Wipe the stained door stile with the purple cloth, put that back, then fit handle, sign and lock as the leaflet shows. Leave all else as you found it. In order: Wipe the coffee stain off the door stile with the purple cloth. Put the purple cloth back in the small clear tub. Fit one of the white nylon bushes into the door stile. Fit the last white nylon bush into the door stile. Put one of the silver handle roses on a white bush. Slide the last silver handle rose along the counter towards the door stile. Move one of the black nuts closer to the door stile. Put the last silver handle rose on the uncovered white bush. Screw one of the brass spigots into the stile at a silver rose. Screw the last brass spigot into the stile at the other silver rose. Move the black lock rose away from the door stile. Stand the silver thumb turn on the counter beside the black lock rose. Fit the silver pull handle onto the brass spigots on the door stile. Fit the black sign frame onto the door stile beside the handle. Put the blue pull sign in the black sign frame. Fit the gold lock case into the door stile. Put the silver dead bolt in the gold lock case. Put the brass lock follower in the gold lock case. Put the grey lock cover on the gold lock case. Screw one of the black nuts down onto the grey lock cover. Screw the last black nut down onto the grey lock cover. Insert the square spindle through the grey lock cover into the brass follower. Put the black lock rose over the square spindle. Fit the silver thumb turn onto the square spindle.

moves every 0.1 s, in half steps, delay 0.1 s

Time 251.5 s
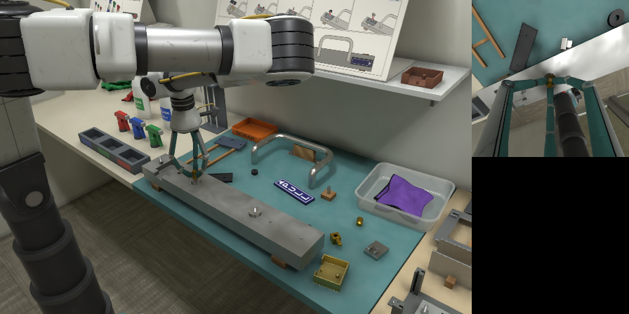C531 R461641467500600500486500401010t500487699i510505699m491505699e514540399

R498500501500566500500e500512491
R498500501500606500500m518487491
R498500501500632500500
R498500501499640498500
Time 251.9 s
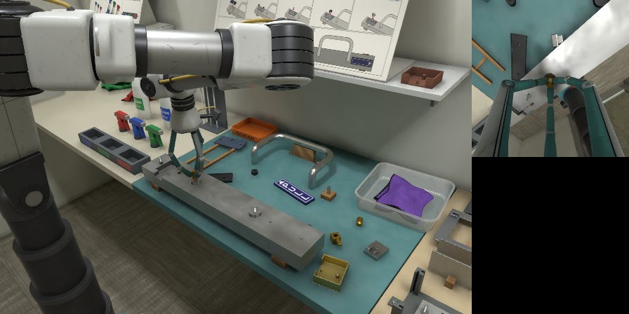C531 R460641468500600500451500413010t500487699i510505699m491505699e514542399

R500500500499644498500
R500500500499644498500e496534484
R500498500500644500500
R500498500500642500500
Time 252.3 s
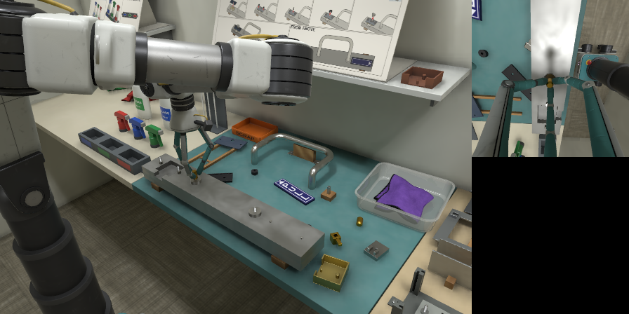C531 R460641468500600500401500485010t500488699i510505699m491505699e513549396

R500498500500642500500
R499500498499644498500
R499500498499644498500e493534483
R499498498499644498500
